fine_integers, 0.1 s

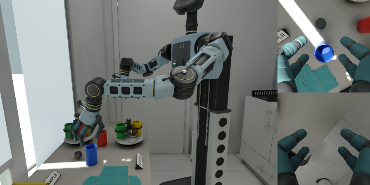R 432 -218 193, 26 12 -96, 41 -91 0, 57, tips 19 -37 131, 19 37 131, -19 36 131, -19 -36 131. L 634 188 114, 23 -25 -94, -75 -66 0, 56, tips 19 36 131, 19 -36 131, -19 -37 131, -19 37 131. Base. Camera 587 844 411, -25 -95 -19, -97 26 -2
43163,-21804,19307,-29807,-6438,-4374,5726,1859,-3684,13088,1857,3662,13135,-1857,3593,13051,-1857,-3648,13121,63368,18798,11444,27008,-12184,4743,5602,1857,3608,13128,1857,-3613,13123,-1857,-3688,13122,-1857,3698,13084,0,0,0

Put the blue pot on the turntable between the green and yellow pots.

43135,-21809,19305,-29806,-6437,-4372,5705,1859,-3664,13087,1857,3653,13141,-1857,3628,13053,-1857,-3641,13128,63331,18717,8976,27040,-12129,4745,5631,1857,3628,13129,1857,-3558,13140,-1857,-3785,13127,-1857,3707,13077,0,-3,1
